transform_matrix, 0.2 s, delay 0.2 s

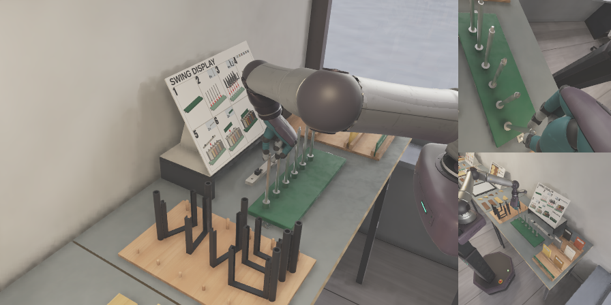R 474 -169 175, 30 6 -95, -93 -22 -30, 0, tips 15 35 124, 16 55 126, 7 45 63, -10 43 56, -22 42 51. Base. Camera 393 773 773, 17 -83 -53, -98 -21 1
matrix: 0.226 -0.928 0.296 0.474 -0.974 -0.216 0.065 -0.169 0.004 -0.303 -0.953 0.175; gripper: 0.000; thumb: 0.015 0.035 0.124; index: 0.016 0.055 0.126; middle: 0.007 0.045 0.063; ring: -0.010 0.043 0.056; little: -0.022 0.042 0.051
base: 0.000 0.000 0.000

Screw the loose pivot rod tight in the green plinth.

matrix: -0.486 -0.833 0.265 0.474 -0.874 0.463 -0.148 -0.168 0.001 -0.304 -0.953 0.174; thumb: 0.018 0.052 0.118; index: 0.019 0.039 0.120; little: -0.021 0.041 0.052
